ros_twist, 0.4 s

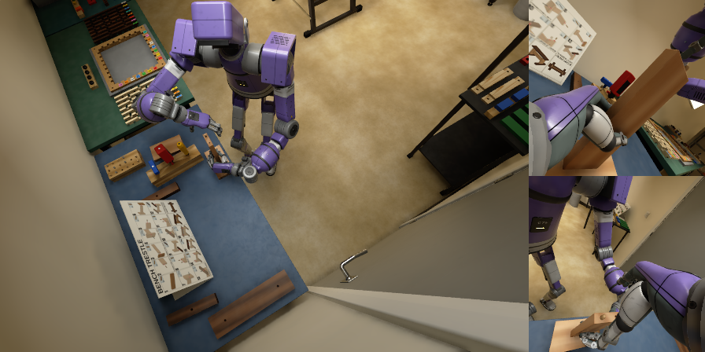R 360 -54 1115, 0 0 -100, -25 97 0, 96, tips 15 -12 123, 21 101 126, 4 106 125, -12 106 121. L 376 -69 915, -69 -70 -16, -69 71 -12, 13, tips 15 -23 124, 21 -52 126, 4 -51 125, -12 -49 118. Base. Camera 864 396 2111, -34 -15 -93, -25 97 -6

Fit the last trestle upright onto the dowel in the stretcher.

right_twist: {linear: {x: -0.102, y: -0.148, z: 0.027}, angular: {x: -0.01, y: 0.00, z: -0.39}}
right_gripper: {position: 0.096}
right_thumb: {thumb_x: 0.000, thumb_y: 0.000, thumb_z: 0.000}
right_index: {index_x: 0.000, index_y: 0.000, index_z: 0.000}
right_middle: {middle_x: 0.000, middle_y: 0.000, middle_z: 0.000}
right_ring: {ring_x: 0.000, ring_y: 0.000, ring_z: 0.000}
left_twist: {linear: {x: 0.000, y: 0.000, z: 0.000}, angular: {x: 0.00, y: 0.00, z: 0.00}}
left_gripper: {position: 0.000}
left_thumb: {thumb_x: 0.000, thumb_y: 0.000, thumb_z: 0.000}
left_index: {index_x: 0.000, index_y: 0.000, index_z: 0.000}
left_middle: {middle_x: 0.000, middle_y: 0.000, middle_z: 0.000}
left_ring: {ring_x: 0.000, ring_y: 0.000, ring_z: 0.000}
cmd_vel: {linear: {x: 0.000, y: 0.000}, angular: {z: 0.000}}
